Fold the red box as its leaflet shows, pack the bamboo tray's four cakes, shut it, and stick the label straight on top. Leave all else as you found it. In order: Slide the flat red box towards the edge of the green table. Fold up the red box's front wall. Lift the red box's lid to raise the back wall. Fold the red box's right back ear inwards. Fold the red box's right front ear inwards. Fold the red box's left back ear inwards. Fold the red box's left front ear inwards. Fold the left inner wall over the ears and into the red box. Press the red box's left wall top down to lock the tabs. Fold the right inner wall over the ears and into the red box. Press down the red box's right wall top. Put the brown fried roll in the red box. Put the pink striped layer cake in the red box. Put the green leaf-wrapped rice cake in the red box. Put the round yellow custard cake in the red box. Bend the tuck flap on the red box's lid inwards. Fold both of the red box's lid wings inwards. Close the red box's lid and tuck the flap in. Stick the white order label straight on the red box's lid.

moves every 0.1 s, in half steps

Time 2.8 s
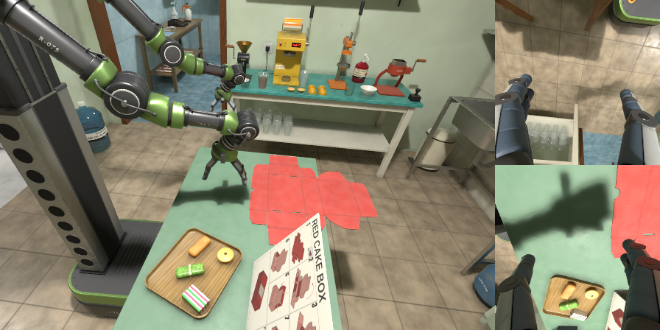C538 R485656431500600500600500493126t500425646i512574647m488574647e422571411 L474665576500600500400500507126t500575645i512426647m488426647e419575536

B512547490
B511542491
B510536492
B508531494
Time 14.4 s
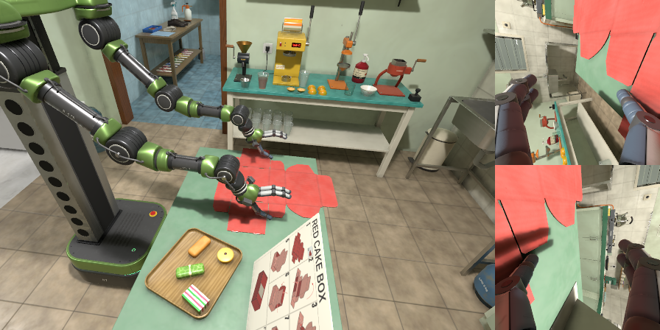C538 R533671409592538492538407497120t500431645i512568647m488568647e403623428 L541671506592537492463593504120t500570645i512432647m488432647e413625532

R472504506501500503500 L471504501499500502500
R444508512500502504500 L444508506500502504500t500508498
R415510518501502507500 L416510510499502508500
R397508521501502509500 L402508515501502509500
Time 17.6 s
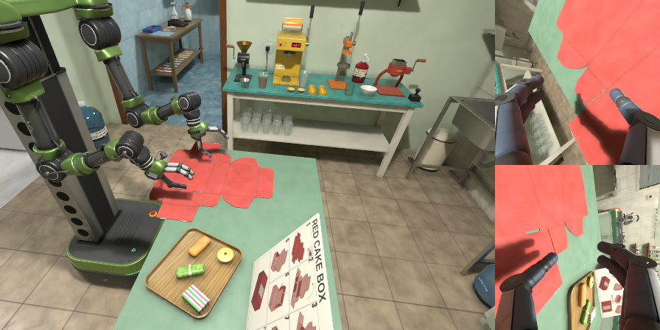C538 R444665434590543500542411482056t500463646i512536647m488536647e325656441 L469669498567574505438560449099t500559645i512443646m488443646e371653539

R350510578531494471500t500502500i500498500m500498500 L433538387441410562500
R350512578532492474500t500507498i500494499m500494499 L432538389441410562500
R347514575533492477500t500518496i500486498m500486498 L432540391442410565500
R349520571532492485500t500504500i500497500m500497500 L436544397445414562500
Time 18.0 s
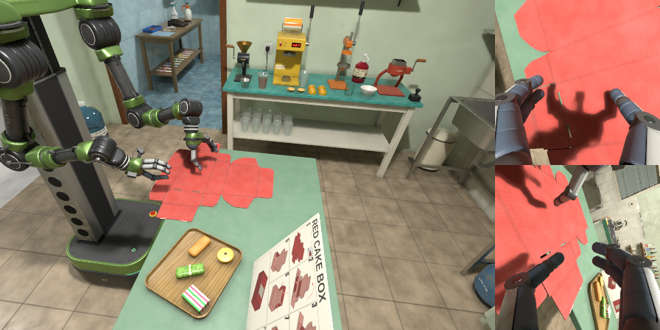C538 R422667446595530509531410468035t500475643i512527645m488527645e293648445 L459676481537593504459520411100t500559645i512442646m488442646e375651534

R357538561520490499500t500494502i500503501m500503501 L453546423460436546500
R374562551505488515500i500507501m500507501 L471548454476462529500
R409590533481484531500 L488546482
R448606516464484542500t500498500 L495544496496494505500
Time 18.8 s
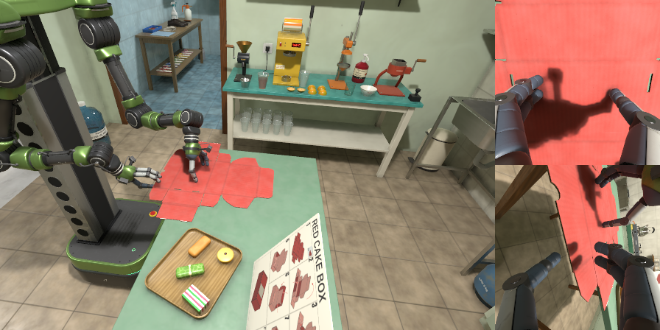C538 R409687454586549514551416481050t500466646i512533646m488533646e283643438 L453685473521598497478502402100t500558645i512442646m488440646e374651534

R553480497 Lt500502500
R527450498 Lm500503501
R516428498 Lm500503502
R520416497 Lm500504502
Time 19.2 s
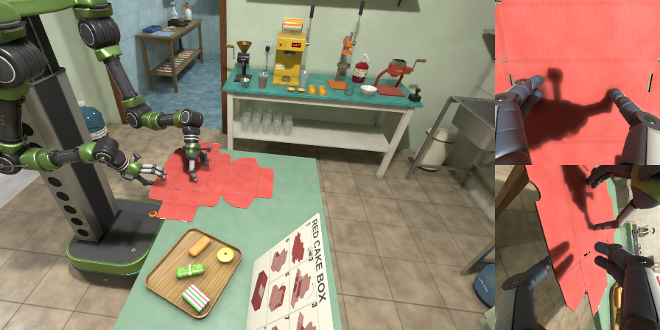C538 R414680453586550514552416482052t500464646i512533646m488533646e290647439 L453685473521598497478502402100t500558645i512442646m488440645e374651534

R536414495 Lt500503501m500504503
R552418493
R570434491t500507499 Lm500505502
R583452492t500509499 Lm500505502
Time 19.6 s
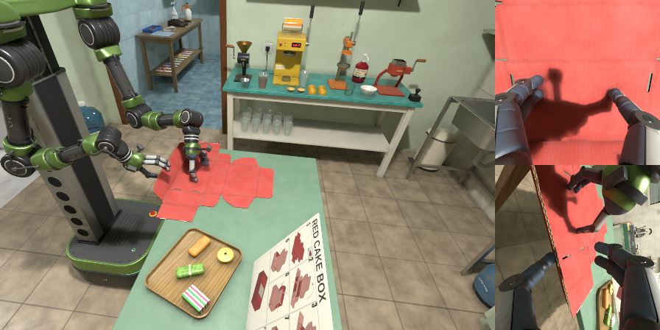C538 R421669452585550514552416482057t500459646i512533646m488533646e299651440 L453685473521598497478502402100t500558646i512442646m488441646e374651534

R585476491t500511499 Lt500504500
R584492490t500512499 Lm500505502
R570506491t500512499 Lt500504499
R554512494t500511498 Lm500506502
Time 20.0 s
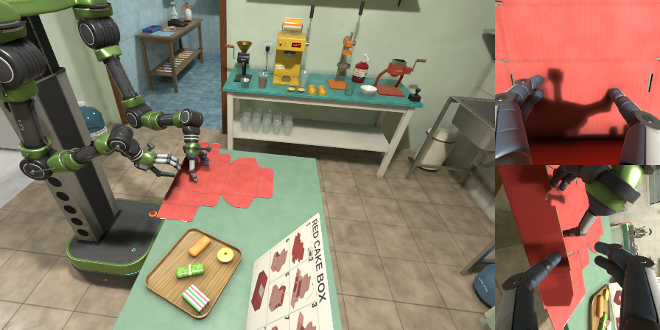C538 R432667451585550514552417482049t500468645i512533646m488533646e313655441 L453685473521598497478502402100t500558646i512442646m488441646e374651534

R536512495t500508499
R516508498
R481498503t500501500
R446488506t500500501
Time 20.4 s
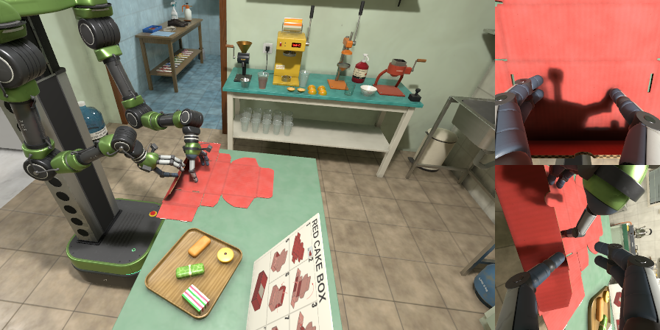C538 R434668451585550514552416482044t500472644i512533646m488533646e316655441 L453685473521598498478502402100t500559645i512442646m488441646e374651534

R414498511t500498500 L499524502t500504499
R396512508t500496501 L499518502m500506502
R395506488t500495501 L499514502
R403490468t500496501 L499510502t500504500m500507502
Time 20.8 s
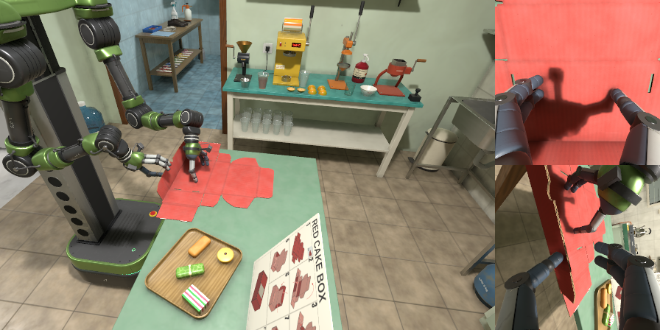C538 R419668451586550513552416482048t500469645i512533646m488533646e300651440 L454685473520598498478503402101t500560645i512442646m488441646e374651533

R432482466t500497500
Rt500498500 Lm500507502
R484494491
Lt500500501
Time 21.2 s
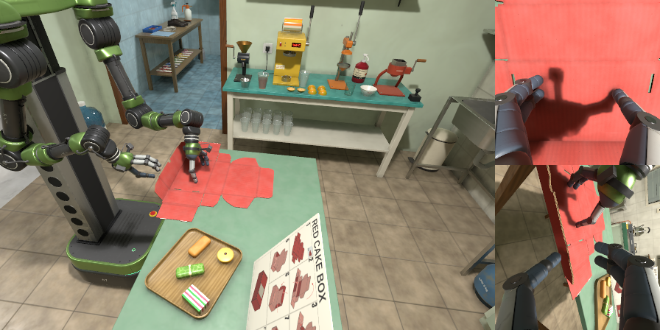C538 R412666447586550514552416482050t500466645i512533646m488533646e291647444 L454685473520598499479503402104t500562645i512442646m488442647e374651533

L499510502t500496501i500502501m500504501
Lt500492502i500506501m500506501
Lt500486501i500509501m500509501
Lt500482501i500511501m500513501
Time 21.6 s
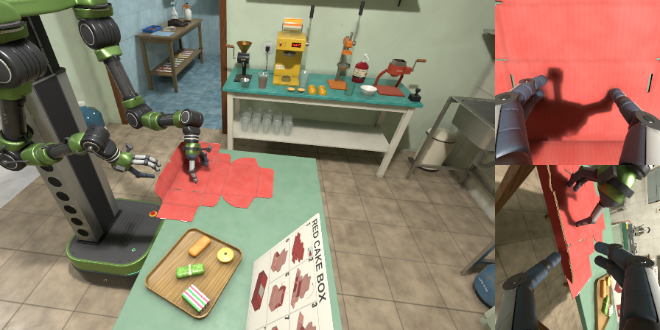C538 R412666447586550514552416482050t500466645i512533646m488533646e291647444 L453685473520598498478502402096t500557646i512449647m488441647e374651533

R502500501
R504502500 Lt500494501i500499500m500508501
Lt500501500i500495499m500505500
Lt500503500i500493499m500503500
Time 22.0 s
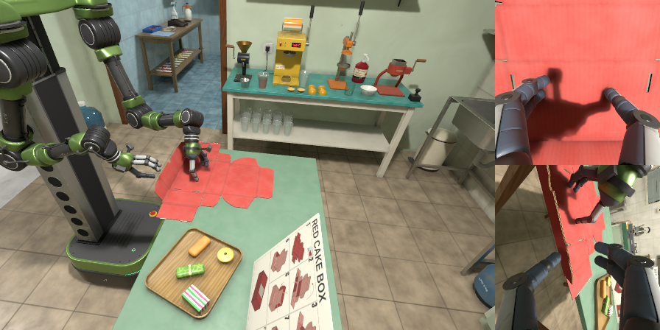C538 R412666447586550514552416482050t500466645i512533646m488533646e291647444 L454685473520598497478502402087t500551646i512450647m488444646e374651534

Lt500504500m500502501
Lt500504500i500496500m500501501
Lt500505500i500497500m500500501
Li500497500
R517488494497496497500 Lt500505499m500499500
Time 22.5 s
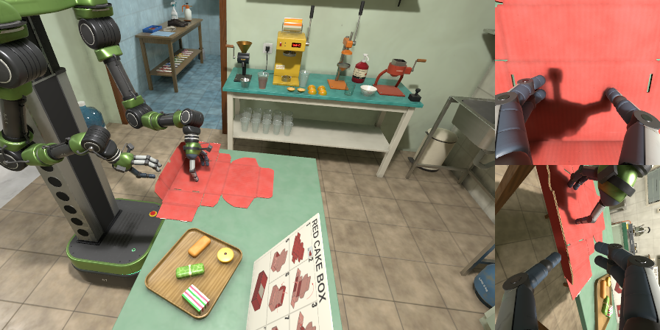C538 R413666447586550514552416482050t500466645i512533646m488533646e292647444 L454685473520598497478502402092t500553646i512444647m488444647e374651534

R558466480492490493500
R598444466487482488500
R627434456484476485500 Lt500503500
R642440451481470484500
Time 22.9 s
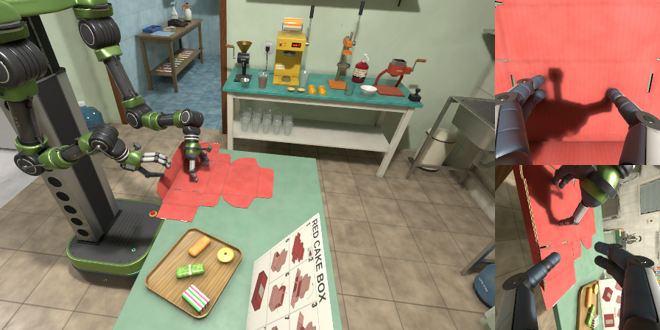C538 R427659443587546519548413492051t500466646i512533646m488533646e306653445 L454685473521598498478502402095t500556646i512444647m488444646e374651534

R650456452481462482500
R650478454481452484500 L499502504i500499500
R648502458482440486500 L499486504
R640524463484430491500 L467478519500500496500
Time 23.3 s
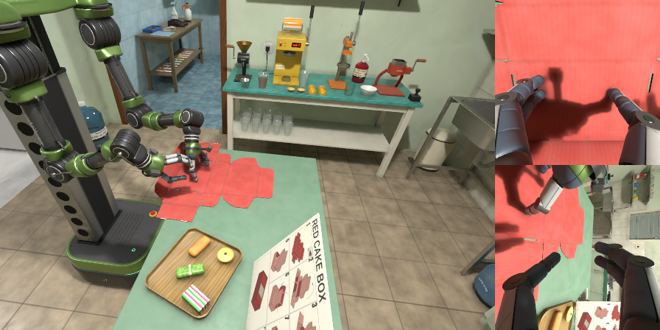C538 R450656436583541537540409512050t500466646i512533646m488533646e333657440 L454684473520598498478502402097t500558646i512443647m488444646e374651534

R631542468488422493500 L401482549498500484500
R621552471491416496500 L354494569496500477500t500501500i500499499m500499500
R618558474494412498500 L361508561
R613558476496412500500 L404514541t500501500m500499500
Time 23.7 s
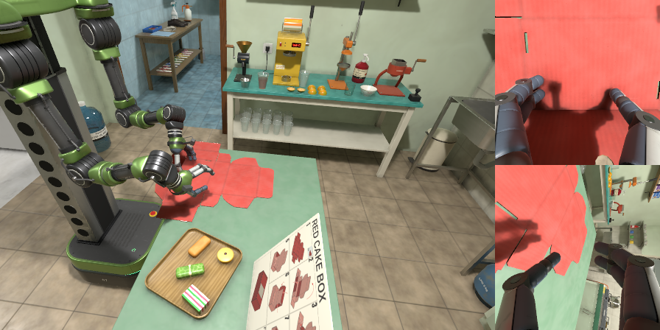C538 R469664433561542568528409531050t500466646i512533646m488533646e359652431 L436683481530595496479503402099t500558646i512443646m488443646e356656544

R608558478497416501500 L452516517500500496500i500499500
R601556480497424503500 L480518507
R575556489497440501500 L490514503
R542560502 L492514503
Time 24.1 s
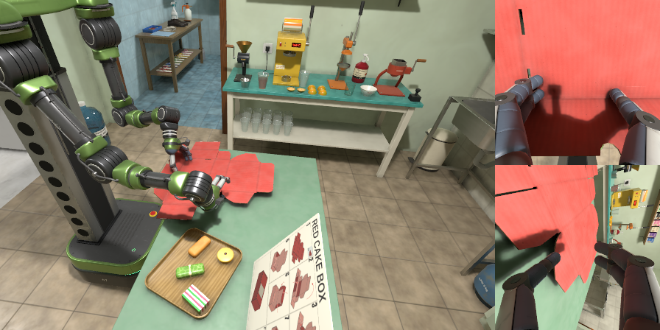C538 R484673430530543585514410540050t500466646i512533646m488533646e386637421 L432686482531595496479503402100t500559646i512442646m488442646e350657547

R516554519
R505538536
R504518553
R507508568497500501500
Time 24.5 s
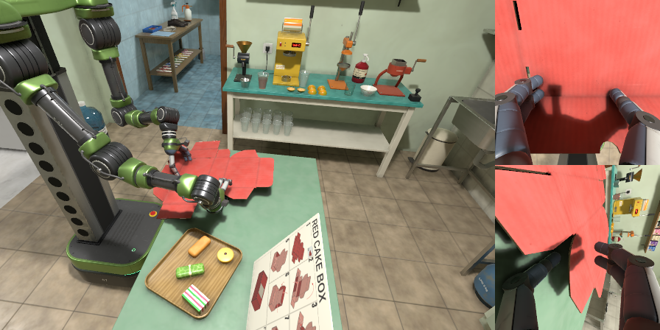C538 R485679435526543586512410541050t500466646i512533646m488533646e390634421 L431686483531595496478503402100t500559646i512442646m488442646e349657548

R509502570
R506500567
R503500551 L500496500t500501499m500500501
R500500532 L502488501
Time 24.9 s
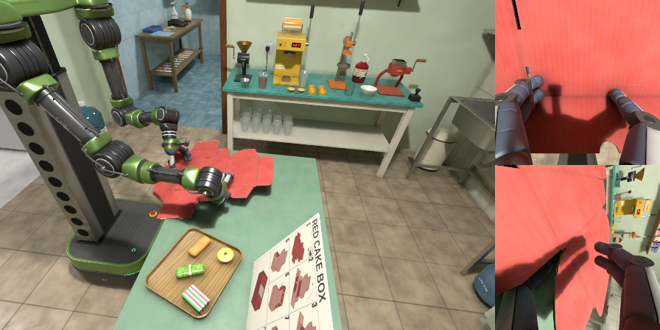C538 R486679445526544586513410542050t500466646i512533646m488533646e390635425 L432686483530595497479503402101t500559645i512442646m488442647e349657548

L514478497497500486500
L534474496494500465500t500500501
L554482494493500443500t500499501
L568500493491500425500
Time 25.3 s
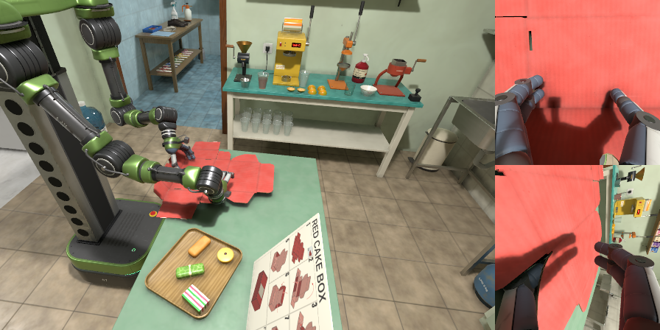C538 R486679446526544586513410542050t500466645i512533646m488533646e390636426 L437683482547588494479505402101t500559646i512442646m488442647e347657549

L561516494493500432500m500500499
L540530497495500453500
L520528499
L508528501500500489500
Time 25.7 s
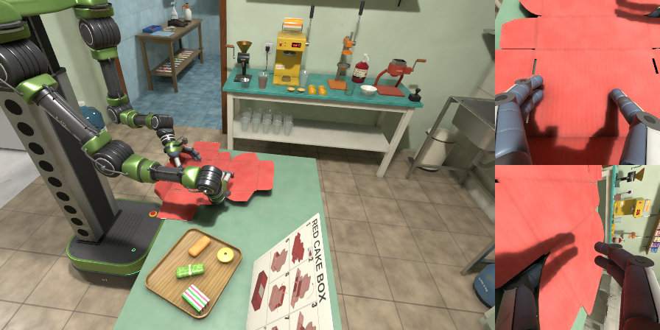C538 R486679446526544586512410542051t500465646i512533646m488533646e390636426 L444684481567574491481506402102t500560645i512442646m488440646e341656553

Lt500499500m500502501
L503524503
Lt500499500
Lm500504502
Lt500498501
R497488501503498499500 Lm500504502
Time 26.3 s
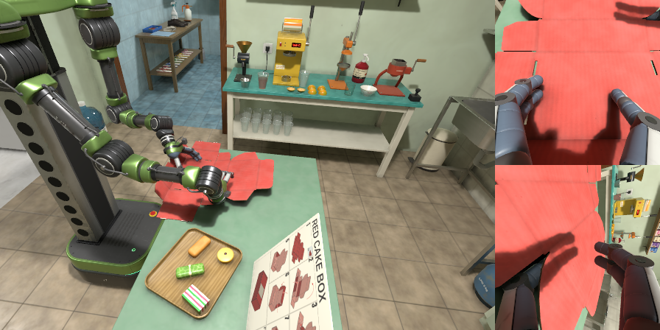C538 R486679446526544586513410542051t500466646i512533646m488533646e390635426 L444684481569572491481506402102t500560645i512442646m488440646e341656553

R494470500508496497500
R484446496521492491500t500501500 Lm500505502
R475422492534490486500t500502500
R461408489547486480500 Lt500497501
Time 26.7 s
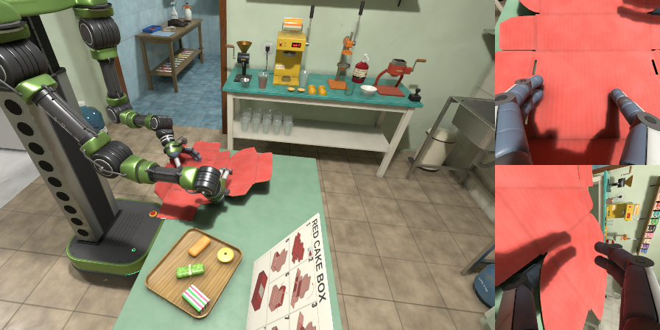C538 R484673446525536590508407535053t500464646i512533646m488533646e389636425 L444684481569572491481506402102t500560645i512442646m488440646e341656554

R444402489553484476500t500504499 Lm500506502
R424410491551482469500
R403422494546482460500t500505499 Lm500507502
R385446502533484444500t500506499
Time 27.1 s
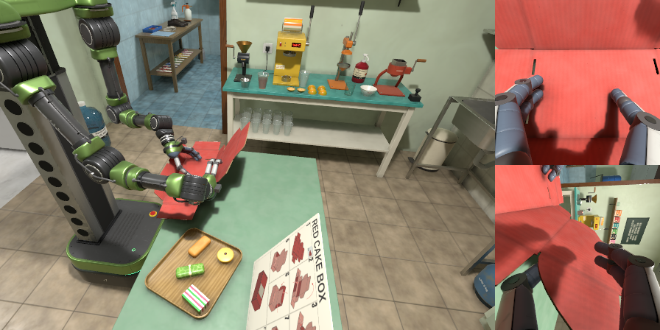C538 R474658444520507598492401509053t500463645i512533646m488533646e381641422 L444684481569572491481506402102t500560645i512442646m488440646e341656553

R372470507516488429500
R372494513502492419500t500506499 Lt500496502m500508502
R378510514493494420500t500505500i500498500m500497500
R398520513491496430500t500508499i500495499m500494499
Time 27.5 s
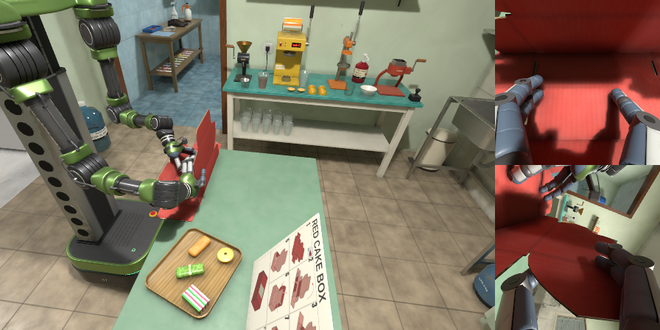C538 R456655446514496599454411503053t500464645i512533646m488533646e362651427 L444684481569572491481506402102t500560646i512442646m488441647e341657553

R420524511493496443500t500513498i500491499m500491499
R445520508494498461500t500514497m500491498
R468514504498498478500m500493499 Lm500509501
R506498500503500508500t500510498i500501500m500495499 Lt500495500
